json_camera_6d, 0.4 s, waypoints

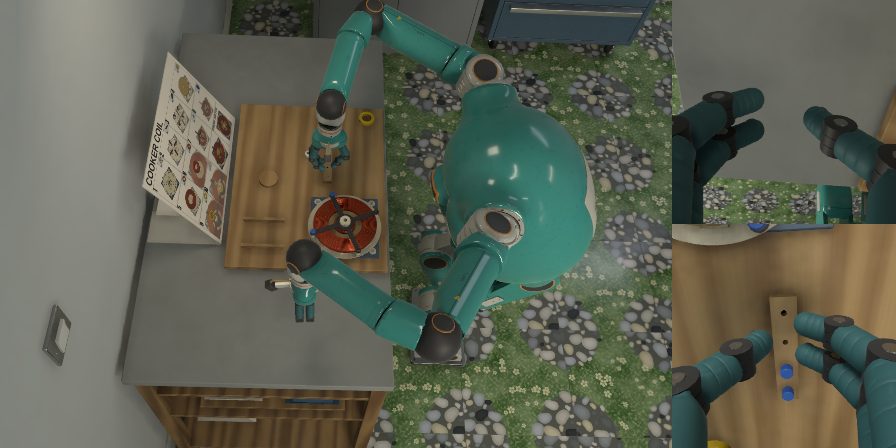R -21 -162 1800, -4 52 85, -100 -3 -3, 14, tips 0 -16 145, 12 15 147, -12 15 147. L -71 184 1525, -4 51 86, -4 -86 51, 26, tips 0 22 145, 12 -21 146, -12 -21 146. Base. Camera 1552, 4 -51 -86
{"right": {"position": [-0.021, -0.162, 1.800], "rotation": [-0.009, 0.853, -0.521, -0.999, -0.028, -0.028], "gripper": 0.014, "thumb": [0.000, -0.016, 0.145], "index": [0.012, 0.015, 0.147], "middle": [-0.012, 0.015, 0.147]}, "left": {"position": [-0.071, 0.184, 1.525], "rotation": [-0.999, 0.016, -0.052, -0.040, -0.862, 0.505], "gripper": 0.026, "thumb": [0.000, 0.022, 0.145], "index": [0.012, -0.021, 0.146], "middle": [-0.012, -0.021, 0.146]}, "base": [0.000, 0.000, 0.000]}

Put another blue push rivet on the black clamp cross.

{"right": {"position": [-0.017, -0.200, 1.850], "rotation": [-0.009, 0.854, -0.519, -0.999, -0.026, -0.026], "gripper": 0.014, "thumb": [0.000, -0.016, 0.145], "index": [0.012, 0.015, 0.147], "middle": [-0.012, 0.016, 0.147]}, "left": {"position": [-0.071, 0.184, 1.525], "rotation": [-0.999, 0.016, -0.051, -0.040, -0.861, 0.506], "gripper": 0.025, "thumb": [0.000, 0.022, 0.145], "index": [0.012, -0.021, 0.146], "middle": [-0.012, -0.021, 0.146]}, "base": [0.000, 0.000, 0.000]}
